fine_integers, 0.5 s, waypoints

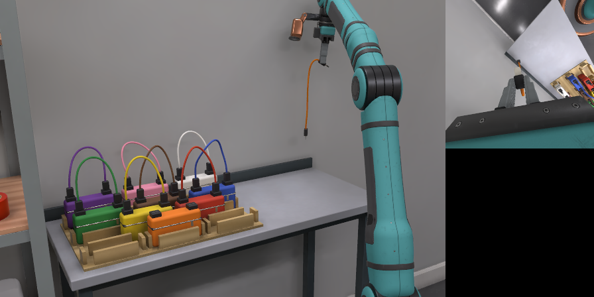R 588 -459 447, 10 5 -99, -63 78 -2, 19. Base. Camera -441 1145 645, 67 -69 -27, -72 -69 -3
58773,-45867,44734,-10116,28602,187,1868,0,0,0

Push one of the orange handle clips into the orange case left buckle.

51708,-27974,45651,-13304,27459,578,6,-15,-9,0
